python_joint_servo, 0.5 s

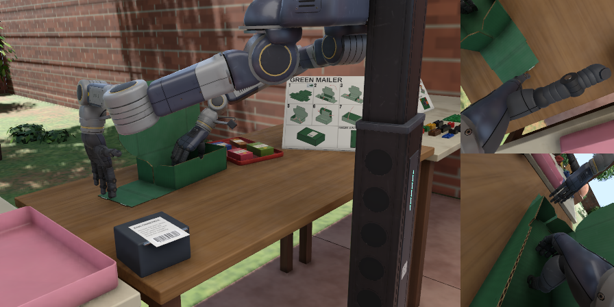R joints 31 76 -112 74 110 -31 -57, 534 -50 797, 18 -1 -98, 15 99 2, 55, tips 12 13 123, 19 85 125, 4 81 125, -12 82 122, -27 84 109. L joints 41 74 -84 62 64 -91 -70, 544 359 868, 1 72 -70, 1 70 72, 96, tips 123 -4 33, 26 -140 100, 4 -153 102, -17 -142 101, -38 -122 87. Torso joints 566. Base. Camera -385 1028 1255, 55 -79 -28, -82 -57 -3
right.servo_j([0.542, 1.334, -1.958, 1.283, 1.915, -0.536, -1.001])
right.gripper.move(0.055)
right.move_thumb(0.012, 0.013, 0.123)
right.move_index(0.019, 0.085, 0.125)
right.move_middle(0.004, 0.081, 0.125)
right.move_ring(-0.012, 0.082, 0.122)
right.move_little(-0.027, 0.084, 0.109)
left.servo_j([0.712, 1.286, -1.463, 1.083, 1.123, -1.583, -1.227])
left.gripper.move(0.096)
left.move_thumb(0.123, -0.004, 0.033)
left.move_index(0.026, -0.140, 0.100)
left.move_middle(0.004, -0.153, 0.102)
left.move_ring(-0.017, -0.142, 0.101)
left.move_little(-0.038, -0.122, 0.087)
torso.move(0.566)
base.move(0.000, 0.000, 0.000)

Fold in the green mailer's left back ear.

right.servo_j([0.544, 1.288, -1.955, 1.249, 1.924, -0.545, -1.058])
right.gripper.move(0.054)
right.move_thumb(0.015, 0.013, 0.124)
right.move_index(0.021, 0.084, 0.125)
left.servo_j([0.690, 1.280, -1.473, 1.057, 1.106, -1.578, -1.221])
left.move_thumb(0.122, -0.004, 0.033)
left.move_index(0.026, -0.141, 0.100)
left.move_middle(0.004, -0.153, 0.101)
left.move_ring(-0.018, -0.142, 0.100)
left.move_little(-0.038, -0.121, 0.087)
torso.move(0.565)
